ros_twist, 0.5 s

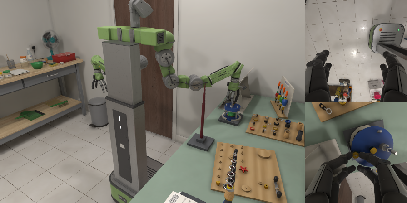R 448 -542 128, 0 1 -100, -99 13 0, 13, tips 18 -15 147, 18 14 146, -18 9 144, -18 -9 144. L 37 471 124, 0 0 -100, 0 -100 0, 126, tips 18 74 147, 18 -74 147, -18 -74 147, -18 74 147. Base. Camera -1079 -1060 820, 70 59 -41, 63 -77 -3

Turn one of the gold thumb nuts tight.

right_twist: {linear: {x: 0.026, y: -0.020, z: 0.001}, angular: {x: 0.00, y: -0.01, z: -1.94}}
right_gripper: {position: 0.000}
right_thumb: {thumb_x: 0.000, thumb_y: 0.004, thumb_z: -0.001}
right_index: {index_x: 0.000, index_y: -0.002, index_z: 0.000}
right_middle: {middle_x: 0.000, middle_y: -0.002, middle_z: -0.001}
right_ring: {ring_x: 0.000, ring_y: 0.002, ring_z: -0.001}
left_twist: {linear: {x: 0.000, y: 0.000, z: 0.000}, angular: {x: 0.00, y: 0.00, z: 0.00}}
left_gripper: {position: 0.126}
left_thumb: {thumb_x: 0.000, thumb_y: 0.000, thumb_z: 0.000}
left_index: {index_x: 0.000, index_y: 0.000, index_z: 0.000}
left_middle: {middle_x: 0.000, middle_y: 0.000, middle_z: 0.000}
left_ring: {ring_x: 0.000, ring_y: 0.000, ring_z: 0.000}
cmd_vel: {linear: {x: 0.000, y: 0.000}, angular: {z: 0.000}}
